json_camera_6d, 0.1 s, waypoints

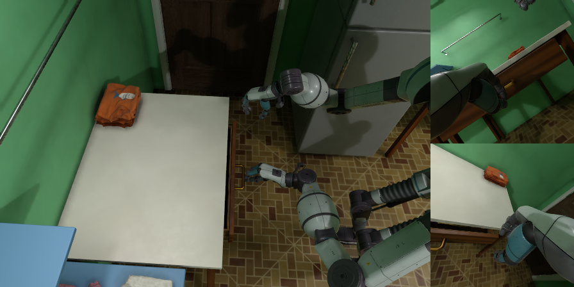R 177 -137 1420, -2 59 81, -87 -41 27, 45, tips 22 25 153, 30 91 155, 6 91 154. L 163 157 1458, -64 34 69, 74 52 43, 3, tips 21 -46 153, 30 -69 155, 6 -69 155. Base. Camera 1963, 1 -59 -81
{"right": {"position": [0.177, -0.137, 1.420], "rotation": [-0.489, 0.697, -0.524, -0.872, -0.406, 0.274], "gripper": 0.045, "thumb": [0.022, 0.025, 0.153], "index": [0.030, 0.091, 0.155], "middle": [0.006, 0.091, 0.154]}, "left": {"position": [0.163, 0.157, 1.458], "rotation": [0.218, -0.784, 0.581, 0.739, 0.521, 0.427], "gripper": 0.003, "thumb": [0.021, -0.046, 0.153], "index": [0.030, -0.069, 0.155], "middle": [0.006, -0.069, 0.155]}, "base": [0.000, 0.000, 0.000]}

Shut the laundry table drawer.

{"right": {"position": [0.176, -0.137, 1.420], "rotation": [-0.489, 0.698, -0.524, -0.872, -0.405, 0.275], "gripper": 0.045, "thumb": [0.022, 0.025, 0.153], "index": [0.030, 0.091, 0.155], "middle": [0.006, 0.090, 0.154]}, "left": {"position": [0.147, 0.159, 1.460], "rotation": [0.213, -0.785, 0.582, 0.750, 0.513, 0.418], "gripper": 0.005, "thumb": [0.021, -0.047, 0.153], "index": [0.030, -0.069, 0.155], "middle": [0.006, -0.073, 0.157]}, "base": [0.000, 0.001, 0.000]}
